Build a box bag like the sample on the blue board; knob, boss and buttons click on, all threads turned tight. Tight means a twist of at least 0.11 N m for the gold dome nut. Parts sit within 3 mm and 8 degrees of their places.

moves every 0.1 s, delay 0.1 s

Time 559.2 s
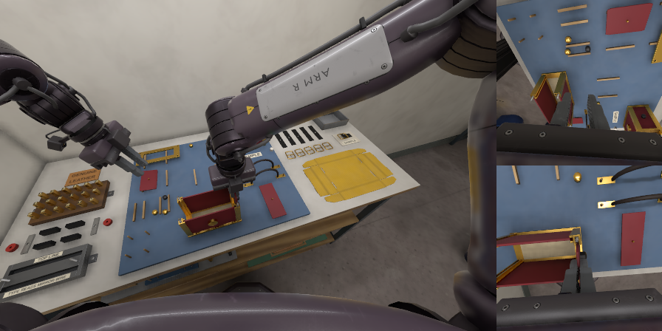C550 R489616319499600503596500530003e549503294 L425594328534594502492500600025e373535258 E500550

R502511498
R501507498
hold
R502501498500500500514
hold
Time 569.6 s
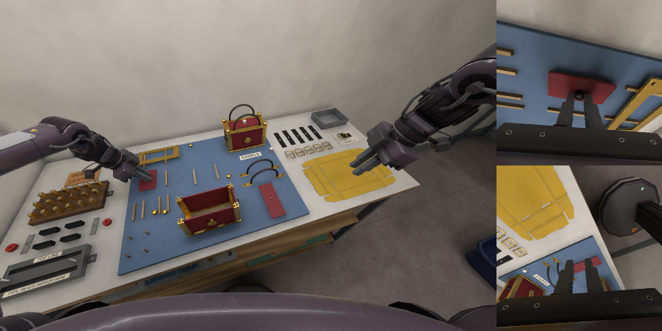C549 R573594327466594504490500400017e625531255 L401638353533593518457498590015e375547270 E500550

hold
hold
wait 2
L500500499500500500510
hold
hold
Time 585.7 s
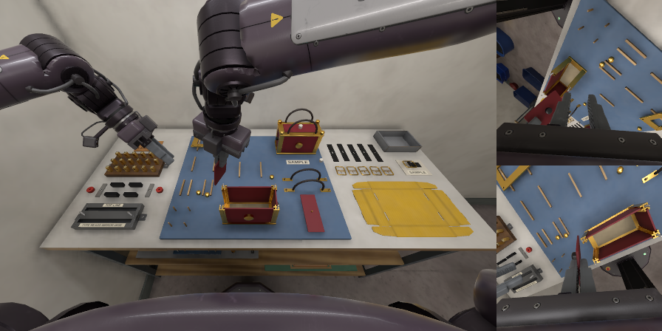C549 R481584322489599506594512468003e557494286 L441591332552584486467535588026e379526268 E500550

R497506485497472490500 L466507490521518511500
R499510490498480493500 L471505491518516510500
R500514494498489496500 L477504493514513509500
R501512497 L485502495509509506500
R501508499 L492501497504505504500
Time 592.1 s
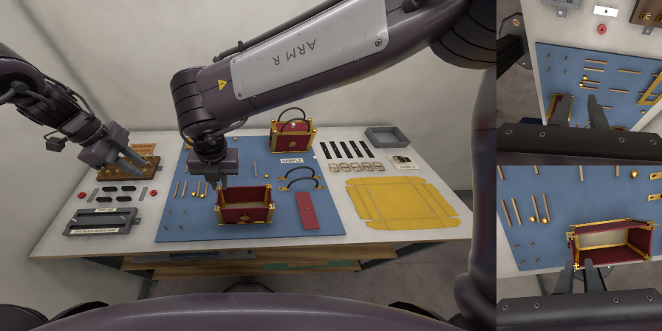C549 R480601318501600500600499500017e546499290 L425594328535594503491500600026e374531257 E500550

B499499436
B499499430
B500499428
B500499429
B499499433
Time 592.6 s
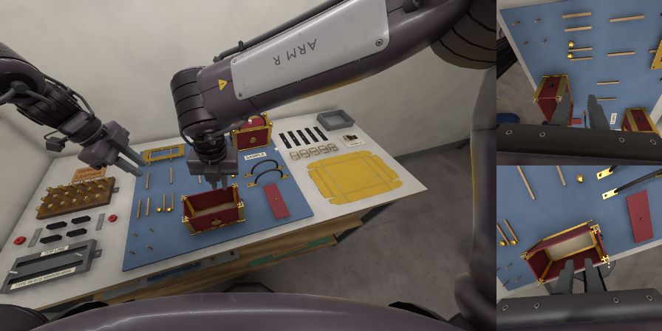C549 R480601317500600500600500500017e545499289 L425594328535594503492500600026e373531256 E500550

B499499439
B500500448
B500500460
B500500473
B500500486
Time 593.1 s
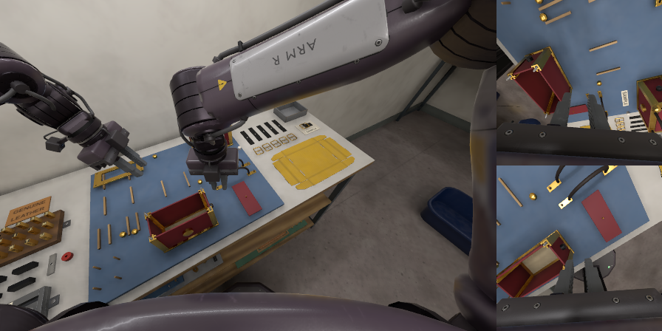C550 R479601317500600500600500500017e545499289 L424594328534594503492500600026e373531256 E500550

hold
hold
hold
hold
L501499499500500500540
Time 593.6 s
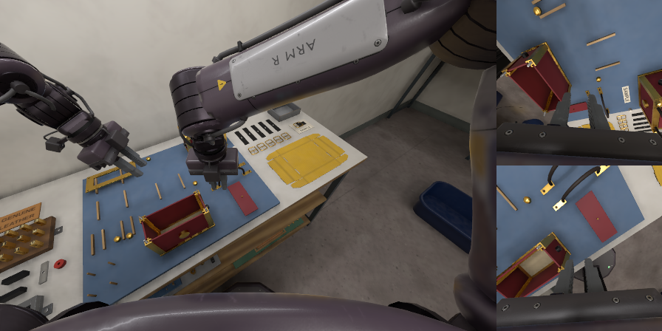C549 R479601317500600500600500500017e545499289 L425594328535594503491500600026e373531256 E500550

R506499499500502501500 L497502501499499501540
R512499500500506501500 L491506504499498503540
R522498501500511502500 L482511508498496505540
R532498502500515503500 L473516512496495508540
R543497503500521505500 L464522517495493511540
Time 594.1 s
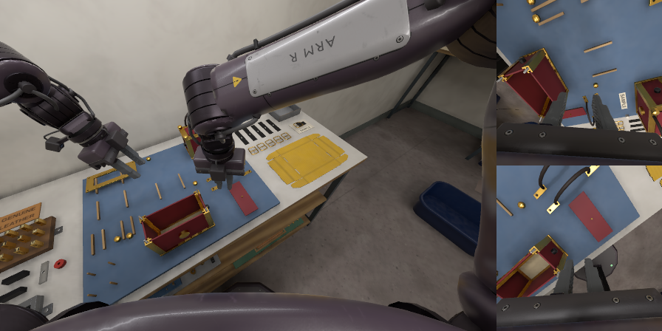C549 R487600318498600500599502487017e556499291 L418598331529596501487503599054e375529261 E500550

R552496505499525506500e557503495 L457527521494491512540e515489528
R557496505498527506500 L453529522494490513530e518491532
R558495505498528506500 L450529523495490515500e520496534
R557495504497529505500 L450529523496490515500e523502538
R557495504496529506500 L450529523497490515500e526507540
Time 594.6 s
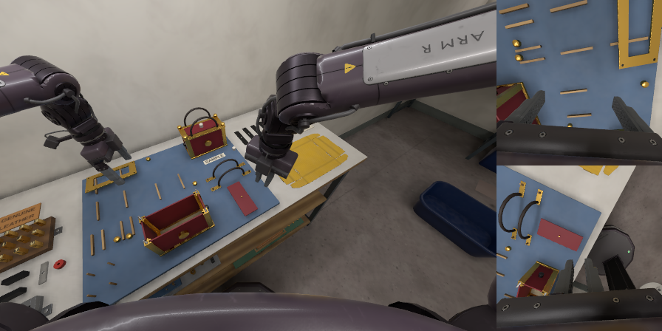C550 R515598321486599501580512441017e590503282 L392614343506600493469508595106e384527277 E500550

R557496505496528506500e556529476 L450528523498490515500e526518540
R558496505495528506500e553540477 L453526522498490514500e528527540
R558496505494528506500e544536474 L461523519498492512500e530531535
R558496505494527506500 L469519515499494511500e528532530
R557495505493526506500 L478512509500495508500e523529522
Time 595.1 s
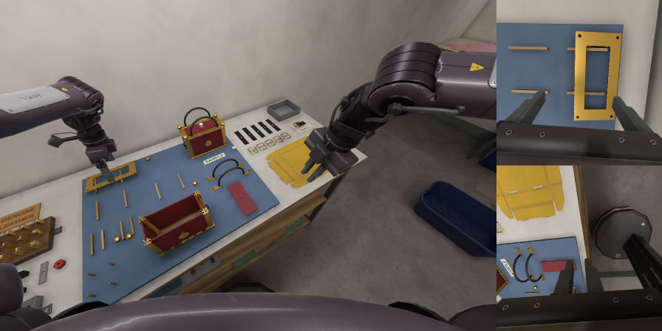C550 R543596323476597502540512409017e614517269 L369627354485598487452504588106e396536293 E500550

R554495504493526505500 L487506504501497504500
R545495503494522504500 L495502501501499502500
R536496503495517504500 L499501499
R525497503496511502500
R515498502498506501500
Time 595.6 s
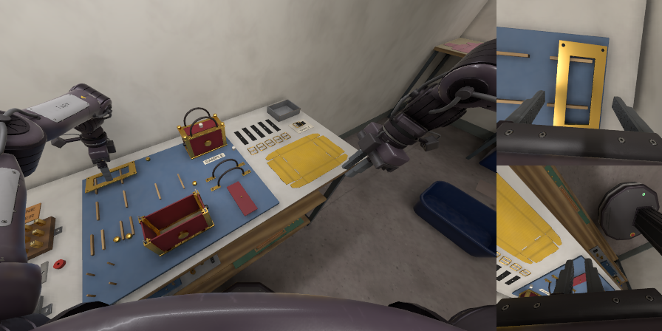C549 R570594326466594503497502400017e624530255 L362631358478597486448500585106e402544299 E500550

R506499500499503500500
hold
hold
hold
hold
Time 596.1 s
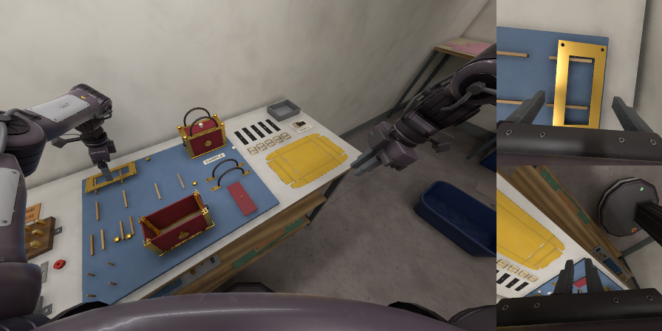C550 R574594326466594503491500400017e625531254 L362632358478597486448500585106e402544299 E500550

hold
R499499500
hold
hold
hold
L500501497
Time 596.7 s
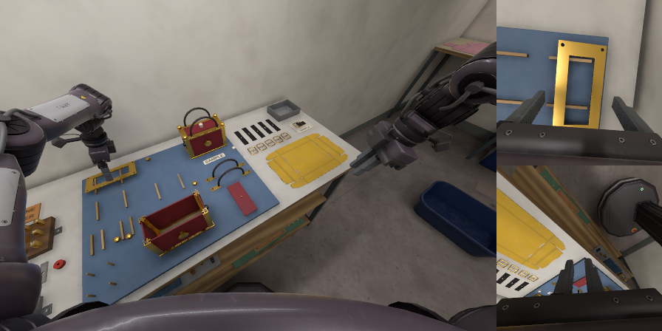C550 R573594327466594503491500400017e625530255 L362632358478597486448500585106e402544299 E500550

L499504497
L498510496
L497514496
L496515495
L497514496
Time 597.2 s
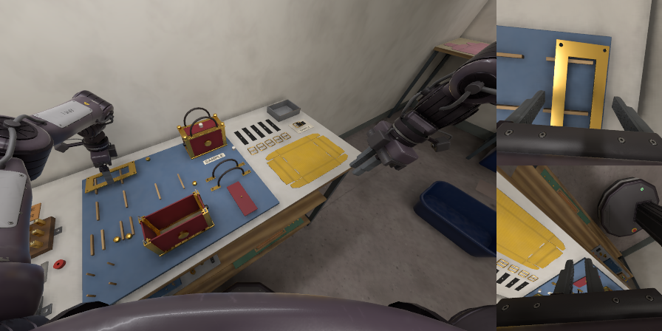C550 R573594327466594503491500400017e625530255 L360638357478597486448500585106e402548299 E500550

L497511495
L499506496
L500502497
hold
hold
L501499498500500500460
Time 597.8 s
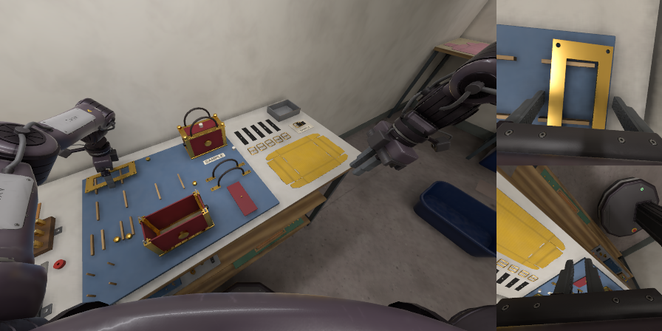C550 R573594327466594503491500400017e625530255 L359641356478597486448500585106e402550299 E500550

L501499498500500500460
L501499497500500500460
L500499497
L500499497500500500460
L500499498500500500490
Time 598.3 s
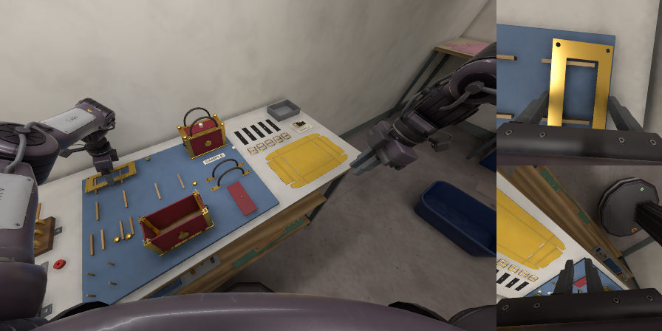C550 R573594327466594503491500400017e625530255 L359641357478597486448500585089e402550299 E500550

L501499498500500500490
L501499497500500500490
hold
hold
hold
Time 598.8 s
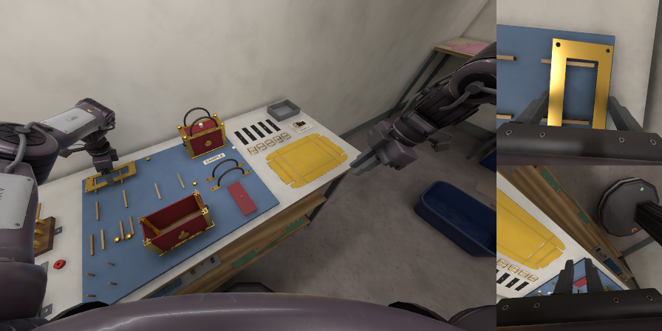C550 R573594327466594503491500400017e625530255 L359641357478597487448500585089e402550299 E500550

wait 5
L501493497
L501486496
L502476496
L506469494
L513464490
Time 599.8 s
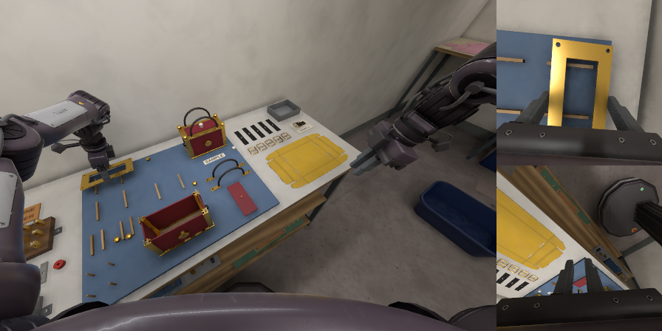C550 R573594327466594503491500400017e625530255 L360634356478597487448500585089e400546298 E500550

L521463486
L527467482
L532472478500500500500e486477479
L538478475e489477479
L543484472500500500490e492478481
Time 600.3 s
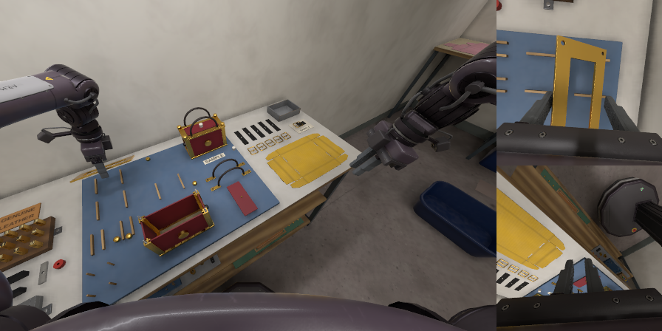C550 R573594327466594503491500400017e625530255 L374616347477597488448499586079e390531286 E500550

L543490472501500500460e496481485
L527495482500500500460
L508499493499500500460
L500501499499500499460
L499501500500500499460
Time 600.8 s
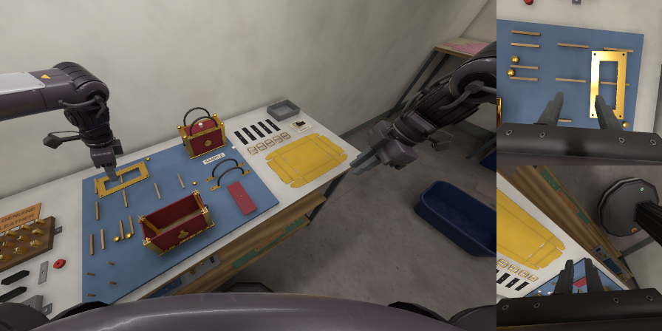C549 R573594327466594503491500400017e624530255 L387612339476596488449498586042e386523279 E500550

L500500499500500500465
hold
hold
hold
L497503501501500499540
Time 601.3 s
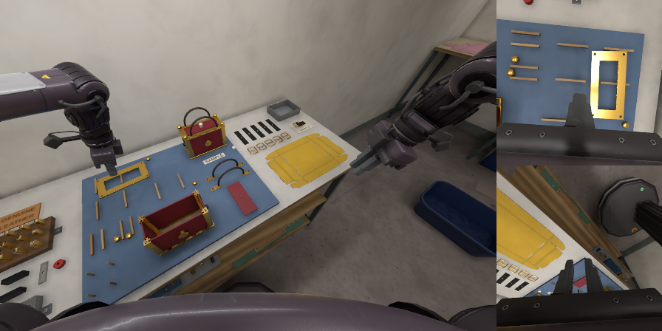C549 R573594327466594503491500400017e624530255 L387613339477596488449498586000e386523279 E500550

L492507503502499498540
L486512505502499496540
L480518508503499493540
L474524512505498491540
L470528515506497490540e493524501
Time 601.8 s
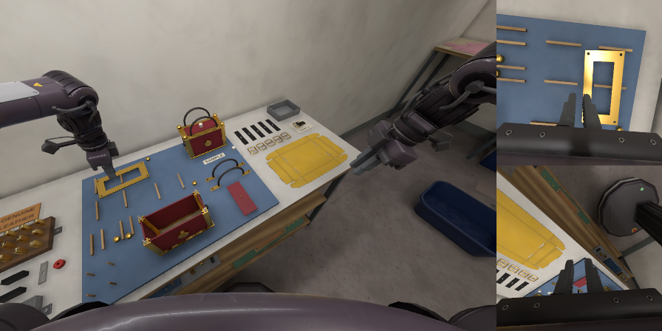C549 R573594327466594503491500400017e624530255 L379621343487599493446499584025e383529278 E500550

L473525514506498491540e494527503
L478520510505498493540e497522504
L485513506503498495540e500514504
L492507503502499497538e502511506
L497502502e502505504
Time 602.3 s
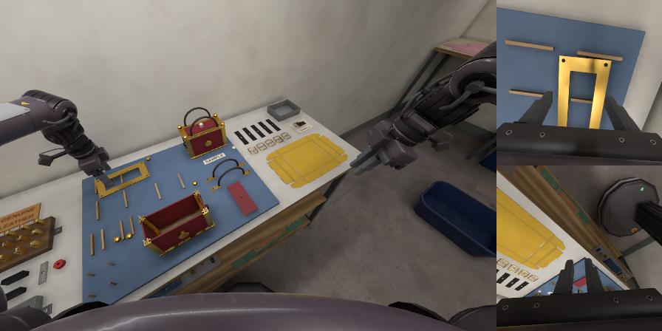C550 R574594327466594503491500400017e625530255 L368632349500600499443501582097e382539279 E500550

hold
hold
hold
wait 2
L501500500
hold
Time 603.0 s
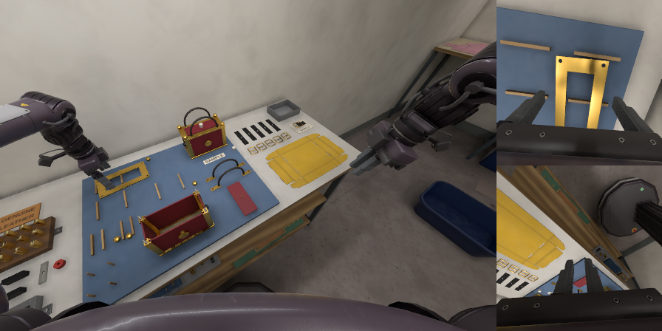C549 R573594327466594503491500400017e625530255 L368632349500600500443500582106e382539279 E500550

hold
hold
L500501498
L500504498
L500509498
L500513499e502512505
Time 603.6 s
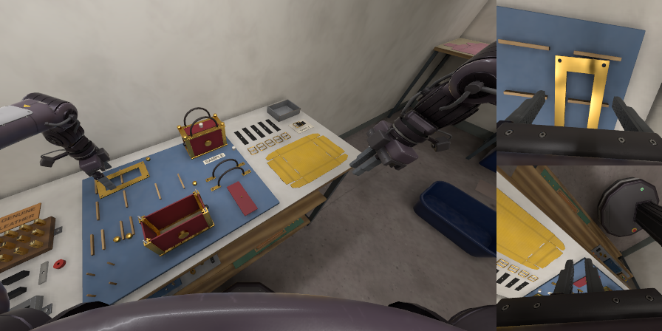C549 R573594327466594503491500400017e625530255 L368634349500600500443500582106e382541280 E500550

L501516499
L500515498
L500510498
L501506498
hold
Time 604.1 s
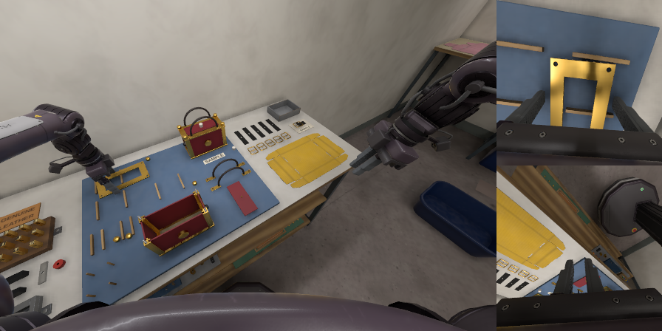C550 R573594327466594503491500400017e625530255 L368641349500600500443500582106e382544281 E500550

hold
hold
L500499499501500500460
L500499499501500500460
L501499499500500500460
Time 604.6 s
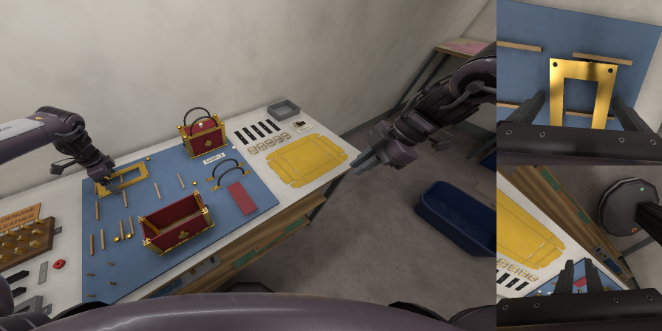C550 R573594327466594503491500400017e625530255 L368642349500600500443499582106e382545280 E500550

L501499499
hold
L500499499500500500460
L500499499500500500490
L501499499500500500490
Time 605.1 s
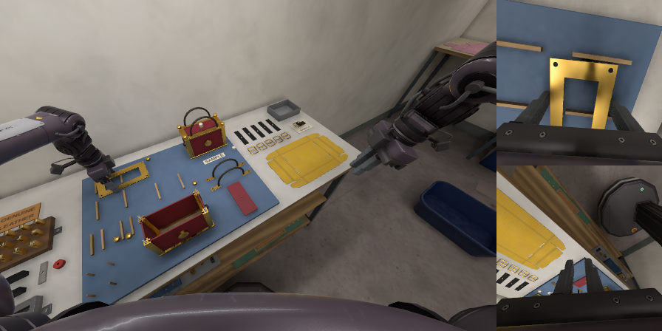C549 R573594327466594503491500400017e625530255 L368642349500600500443500582089e382545281 E500550

L501499498500500500490
hold
hold
L500499499
hold
hold
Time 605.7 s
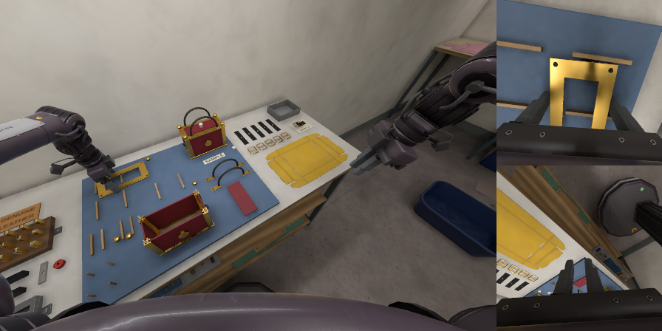C549 R573594327466594503491500400017e625530255 L368642349500600500443500582089e382545281 E500550

L501493499
L501486498
L503477497
L506468495
L512463491
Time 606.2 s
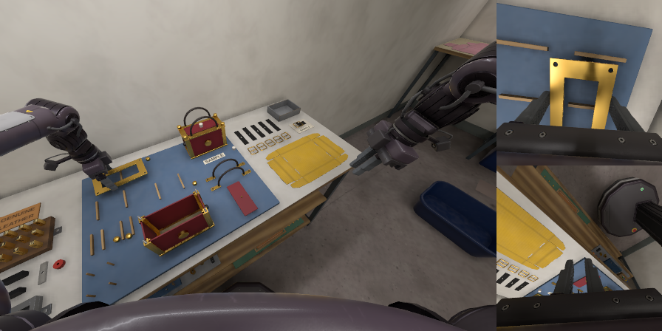C550 R573594327466594503491500400017e625530255 L369634349500600500443500582089e381543279 E500550

L519463486
L525465482
L528468480e493490483
L533473477499500499500e496484485
L538479474498501498500e498481486
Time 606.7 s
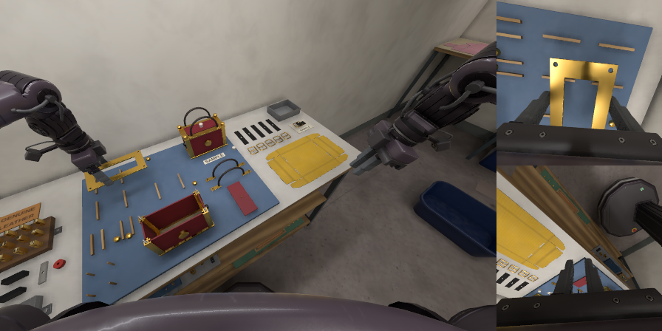C549 R573594327466594503491500400017e625530255 L383615339500600500443500582089e375535267 E500550

L543485470498501498500e499483487
L546489468498501498500e499487488
L547491467497501498500e500489491
L548491466497501498500e501491495
L548492466497502498500e502492498
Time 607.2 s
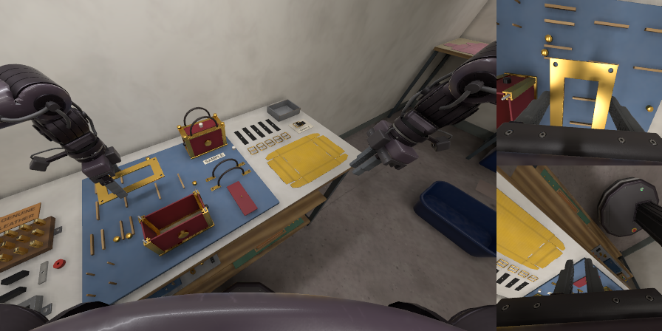C549 R573594327466594503491500400017e625530255 L407608322502600496445504583089e374528259 E500550

L548492467497502498500e503491501
L548491467497501497500e504492503
L548492467498501497500e505491505
L544494469498501498500
L538497473498501498500
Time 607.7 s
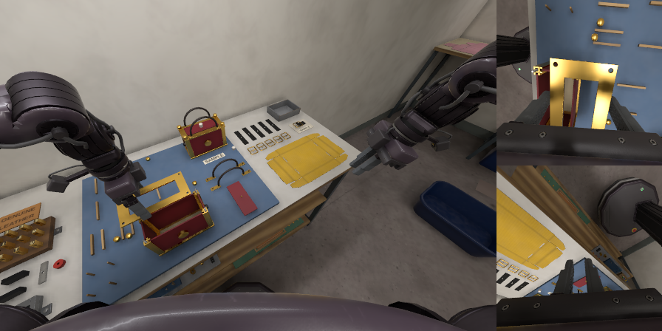C549 R573594327466594503491500400017e624530255 L430605306504600493447508585089e375525259 E500550

L525504483498501498500
L513510491
L505511497
L501508499
L499503499
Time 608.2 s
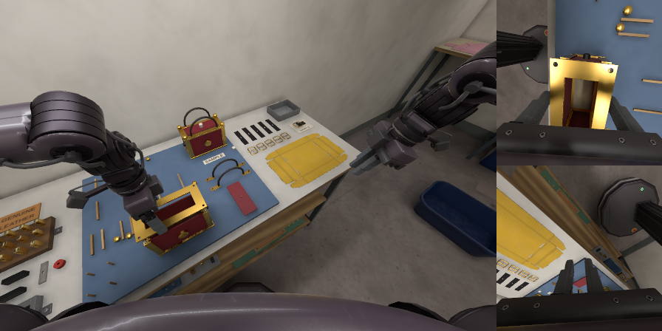C549 R573594327466594503491500400017e624530255 L440609300506599490448511585089e377523264 E500550

hold
hold
hold
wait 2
L500500499
L499500499
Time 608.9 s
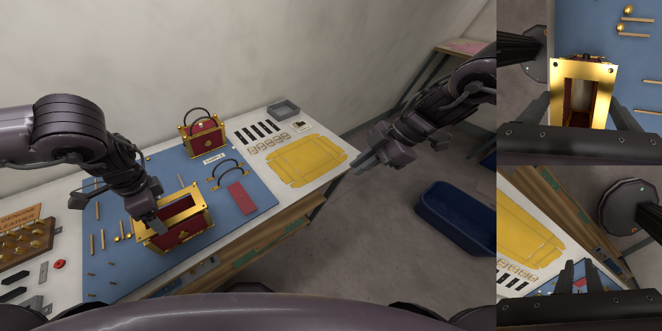C549 R573594327466594503491500400017e624530255 L440609300506599490448511585089e377524264 E500550

hold
hold
hold
L500500499
L500501499
L500502499500500499500
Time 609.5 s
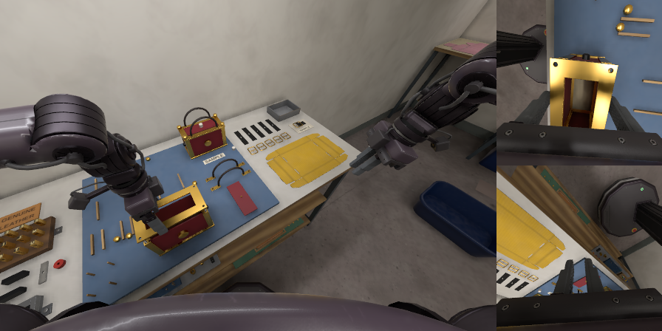C549 R573594327466594503491500400017e624530255 L440610300506599490448511585089e377524264 E500550

L500503499
L499504499
L499504499
L500504499
L500504499
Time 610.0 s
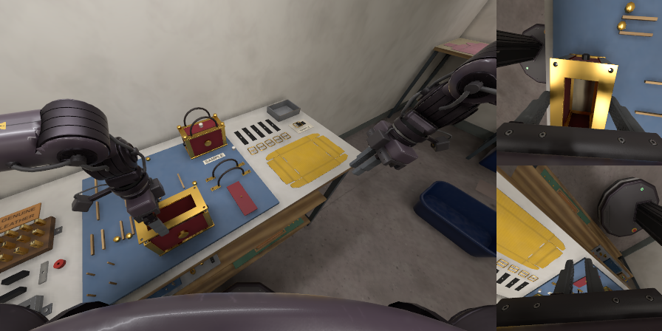C549 R573594327466594503491500400017e624530255 L440612300507599490448512585089e377525264 E500550

L500504499
L500504499
L500504499
L500504499
L500504499
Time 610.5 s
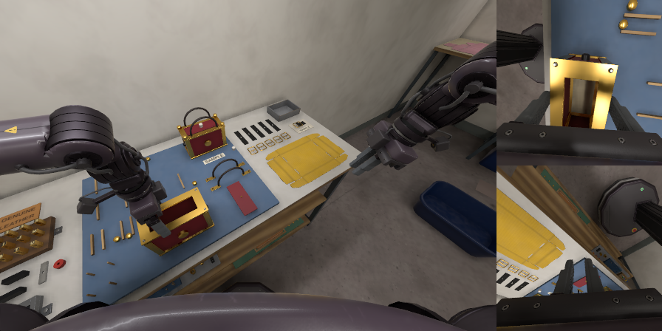C549 R573594327466594503491500400017e624530255 L440615300507599490448512585089e377526265 E500550

L499504498
L499504498e503497502
L500503499e502497502
L500499499e500503502
hold
